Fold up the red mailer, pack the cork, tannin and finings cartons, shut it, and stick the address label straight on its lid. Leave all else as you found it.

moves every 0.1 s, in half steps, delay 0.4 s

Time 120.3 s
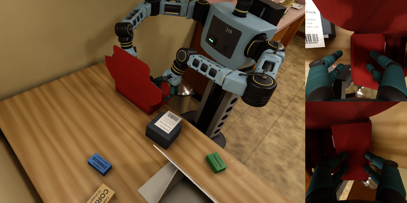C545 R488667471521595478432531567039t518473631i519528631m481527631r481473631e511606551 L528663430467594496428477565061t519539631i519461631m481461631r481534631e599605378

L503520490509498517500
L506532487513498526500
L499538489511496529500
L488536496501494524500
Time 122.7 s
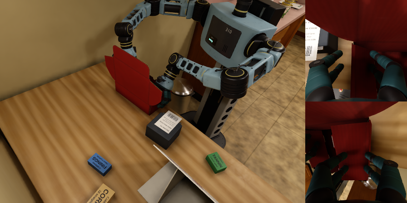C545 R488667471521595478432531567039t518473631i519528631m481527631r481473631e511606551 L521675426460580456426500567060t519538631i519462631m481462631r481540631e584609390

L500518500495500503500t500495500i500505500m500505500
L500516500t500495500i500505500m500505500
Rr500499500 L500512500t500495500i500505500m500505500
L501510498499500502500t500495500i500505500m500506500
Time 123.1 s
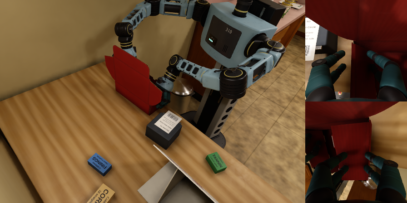C545 R488667471521595478432531567039t518473631i519528631m481527631r481473631e511606551 L521677426457578453426500567047t519531631i519468631m481468631r481541631e584611391

Lt500495500i500505500m500506500
L502506497t500499500i500505500m500506500
L501506496497500500500i500505500m500506500
L501506496t500501500i500505500m500506500
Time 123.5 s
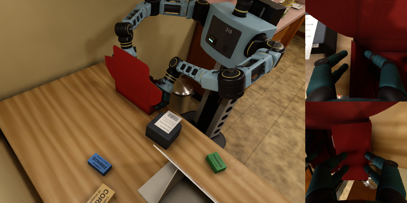C545 R488667471521595478432531567039t518473631i519528631m481527631r481473631e511606551 L521680426456576452426500567035t519525631i519474631m481473631r481542631e583612392

L501506496i500505500m500506500
L502506497i500505500m500506500
L501506498500500500500i500505500m500506500
L501506498t500499500i500505500m500501500
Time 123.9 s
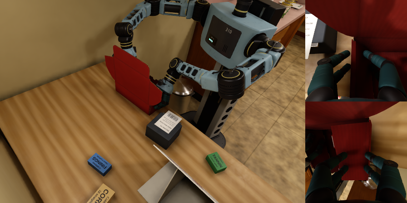C545 R488667471521595478432531567039t518473631i519528631m481527631r481473631e511606551 L521681425455575451426499567028t519524631i519479631m481480631r481542631e583612392

Li500505500
Lt500495499i500507498m500509497r500493500
Rm500519502 L500504497t500485495i500520490m500523489r500477497
Lt500476490i500531480m500534479r500463490
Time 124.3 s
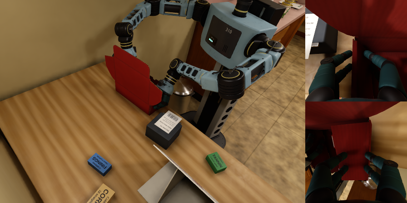C545 R488667471521595478432531567039t518473631i519528631m481527631r481473631e511606551 L521681425455574451426500567024t519525631i519485631m481486632r481542631e583613392

Lt500475489i500533478m500534477r500465489
Lt500479491i500529480m500531479r500474491
L497500508t500482492r500480493
Li500524484m500526482
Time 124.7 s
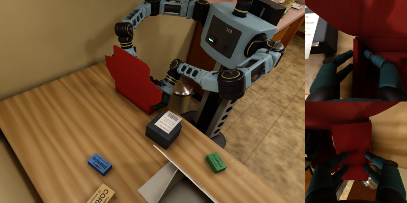C545 R488667471521595478432531567039t518473631i519528631m481527631r481473631e511606551 L522682425455574450426500567017t519522631i519489631m481489631r481535631e583613392

Rm500515502
hold
hold
Rm500514502 L495502509500500503500t499489496i500519488m500521487r500493497
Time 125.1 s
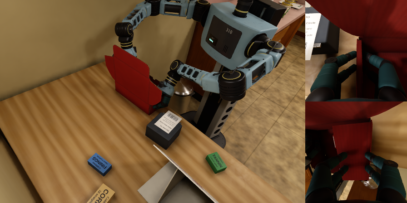C545 R489667471521595478432530567039t518473631i519528631m481530631r481473631e511606551 L522682423456574450426500567003t519515628i519496628m481496628r481515627e584613391

L494506511496500505500t499492497i500515491m500517490r500497499
Rm500513502 L491508511495500506500t500494498i500512493m500514492r500501500
L491510511495500506500t500495499i500510495m500512494r500502501
Rm500512502 L491512511495500506500t500497499i500509496m500510495r500504501
Rm500511502 L491516511i500509495m500511495r500505502
Rr500500501 L493518509496502505500t500497499m500510495r500505501
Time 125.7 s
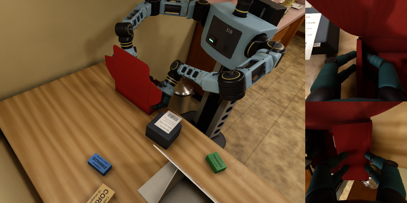C545 R489667471521595478432530567039t518473631i519528631m481530631r481473631e511606551 L522682424455573449426500567004t519515628i519495628m481495628r481516627e584613392

Rm500510503 L493518509496502505500i500508496r500504501
Rm500509503 L493518509t500498500m500510496r500503501
Li500508497
Rm500508502r500500499 Lm500510496
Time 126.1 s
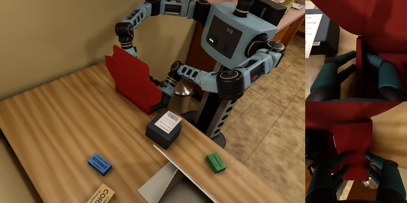C545 R489667471521595478432530567039t518473631i519528631m481530631r481473631e511606551 L522683424453570446425500566005t519515628i519494628m481494628r481520629e583614393

Rm500508502 Li500508496m500510496r500501500
Li500508496r500501500
Rm500507502 Lm500510496
hold
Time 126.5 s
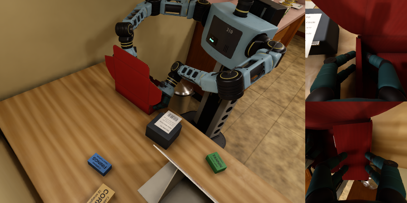C545 R489666471521595478432530566039t518473631i519528631m481530632r481473632e511606551 L522683424452570447426500567006t519515629i519493629m481493629r481523630e583614393

Rm500506502 Lt500499500i500506498m500507497
Lt500499500i500502499m500503499
Lt500501500i500499500m500499500r500501500
Rm500505502 Lt500504500i500497500m500497500r500503500
Lt500506500i500496500m500496500r500506500
Lt500508501i500484501m500483500r500507501
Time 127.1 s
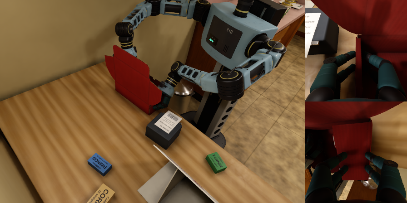C545 R489666471521595478432530566039t518473631i519528631m481529632r481473631e511606551 L522683424452570447426500567006t519515629i519493629m481493629r481524630e583614393

Rm500505502 Lt500507502i500481501m500481501r500503501
Lt500506502i500486501m500486501r500498501
Li500494501m500495501
Rr500501501
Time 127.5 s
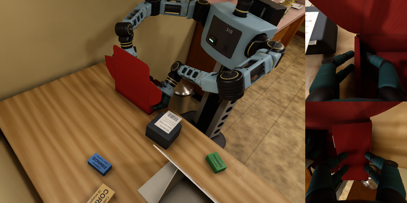C545 R488667471521595478432530566039t518473631i519528631m481528631r481473631e511606551 L521683425451571449427499568013t519518629i519489629m481489630r481527630e583614393

Rm500505502 Li500501500
Li500501500
hold
Rm500504502
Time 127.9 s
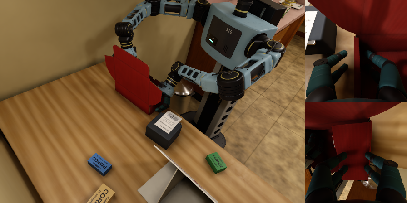C545 R488667471521595478432530566039t518473631i519528631m481528631r481472631e511606551 L521683425451571450427498569037t519526631i519472631m481472631r481528631e583614392

hold
Rr500501500
Rr500501499
hold
Rm500504501
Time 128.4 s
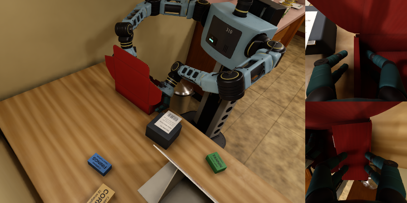C545 R488667471521595478432530566039t518473631i519528631m481528631r481473632e511606551 L521683425451571450427498569037t519526631i519473631m481473631r481527631e583614392

hold
Rm500503502r500499500
Rm500503502
L496510502492494504500
L494496501497494498500
L496478502505496491500
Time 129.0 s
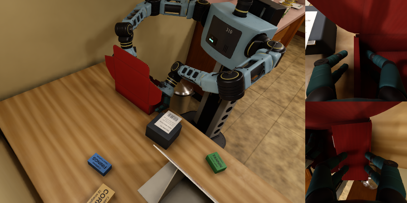C545 R488667471521595478432530566039t518473631i519528631m481528631r481474631e511606551 L521683425451571450427498569037t519526631i519473631m481473631r481527631e583614392

L501456508514496483500
L513442516523498477500
Rm500506503 L521444522529498472500
L524450521532498469500
Rm500507503 L521456522532498469500
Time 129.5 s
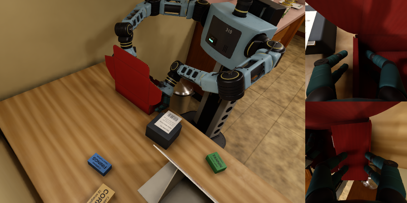C545 R488667471521595478432531566039t518473631i519528631m481526630r481473631e511606551 L521683425453574451427499568037t519526631i519473631m481473631r481527631e583613392

L517460524534500470500e509480489
Rm500507503 L505464532534500470500
L487468546534500470500
Rm500507503 L462476567532500472500
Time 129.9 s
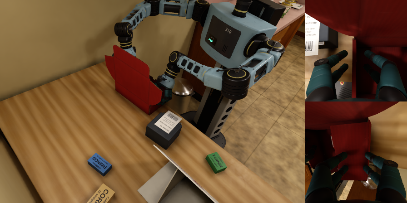C545 R488667472521595478432531566039t518473631i519528631m481526630r481473631e511606551 L524674429466587463426500567037t519526631i519473631m481473631r481527631e586609389

Rm500507503 L442488579530500475500
Rm500507503 L444516571522500482500
L460548550514500488500
Rm500508503 L480576525
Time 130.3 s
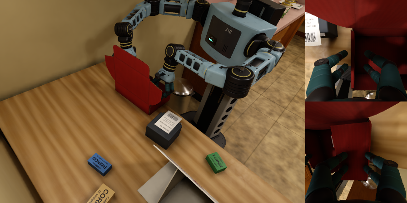C545 R488667471521595478432531566039t518473631i519528631m481526631r481473631e511606551 L525667435483597481426500567037t519526631i519473631m481473631r481527631e585606389

Rm500509503 L494594508
L500592500
Rm500509503 L500582497
Rm500509503 L500562497
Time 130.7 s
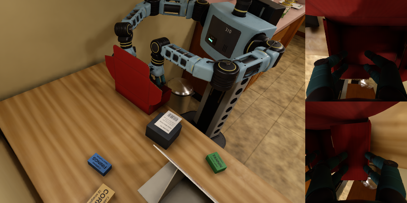C545 R488667472521595478432531566039t518473631i519528631m481525631r481473631e511606551 L517669447497600495426501567037t519526631i519473631m481473631r481527631e577609400

Rm500510503 L502544497
L502526497
hold
hold
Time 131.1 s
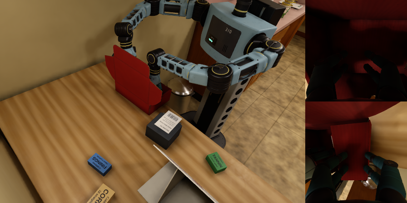C545 R488667472521595478432531566039t518473631i519528631m481526631r481473631e511606551 L516684448497600496426501567037t519526631i519473631m481473631r481527631e576616404

Lr500500501
hold
Rt500505500i500494500m500499501r500506500
R503520500502500504500i500489500m500495500r500510500
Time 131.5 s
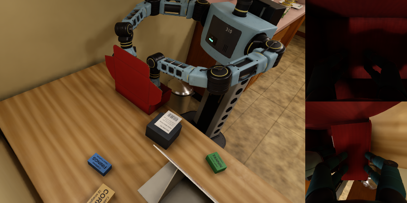C545 R488667471521595478432531566039t518473631i519528631m481527632r481473631e511606551 L516688448497600497426500567037t519526631i519473631m481473630r481527630e576618404

R503520500507498511500t500505500i500495500m500494500r500507500
R504518501512498517500t500505500i500494500r500505500 Lm500500502r500500502
R506516499514498518500t500505500m500496501r500504500
R504516501515498517500m500496501 Lm500501502
